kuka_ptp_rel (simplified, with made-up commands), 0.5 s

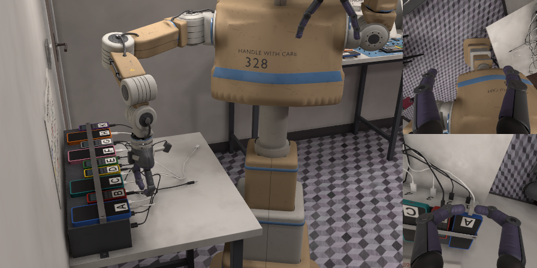R joints 89 41 -103 82 -75 -2 93, 434 -355 142, 3 -2 -100, 80 61 1, 15, tips 0 -16 131, 0 15 131. L joints 169 6 -117 94 -75 77 -102, 255 125 559, 0 0 -100, 0 -100 0, 126, tips 0 75 146, 0 -74 147. Torso joints 617. Base. Camera 1510 -17 870, -89 -14 -44, -15 99 -2

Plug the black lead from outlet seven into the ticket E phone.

R: PTP_REL {A1 -0.35, A2 10.04, A3 -1.68, A4 20.98, A5 2.08, A6 -5.58, A7 -24.53}
R: GRIP(14.4)
L: PTP_REL {A1 -0.06, A2 0.04, A3 -0.15, A4 -0.01, A5 0.04, A6 -0.04, A7 -0.12}
